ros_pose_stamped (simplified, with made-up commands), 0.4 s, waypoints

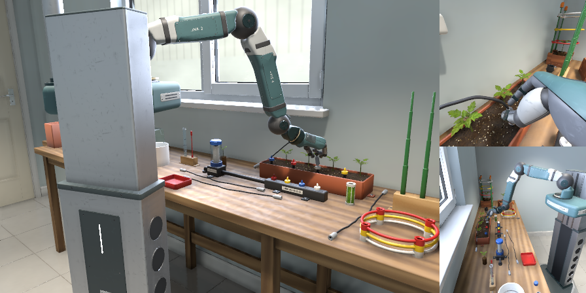R 515 -471 131, 66 -2 -75, 2 -100 5, 6, tips 15 32 124, 15 62 125, 7 44 74. Base. Camera -791 -603 459, 90 37 -22, 37 -93 -2
pose: {position: {x: 0.5145, y: -0.4706, z: 0.1313}, orientation: {x: 0.936, y: 0.017, z: 0.350, w: 0.019}}
gripper: {position: 0.0057}
thumb: {thumb_x: 0.0153, thumb_y: 0.0322, thumb_z: 0.1244}
index: {index_x: 0.0153, index_y: 0.0620, index_z: 0.1254}
middle: {middle_x: 0.0066, middle_y: 0.0439, middle_z: 0.0744}
base: {forward: 0.0000, left: 0.0000, turn_left: 0.000}

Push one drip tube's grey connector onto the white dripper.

pose: {position: {x: 0.5146, y: -0.4704, z: 0.1313}, orientation: {x: 0.936, y: 0.015, z: 0.351, w: 0.024}}
gripper: {position: 0.0000}
thumb: {thumb_x: 0.0154, thumb_y: 0.0387, thumb_z: 0.1244}
index: {index_x: 0.0163, index_y: 0.0545, index_z: 0.1254}
middle: {middle_x: 0.0065, middle_y: 0.0440, middle_z: 0.0742}
base: {forward: 0.0004, left: 0.0000, turn_left: 0.000}
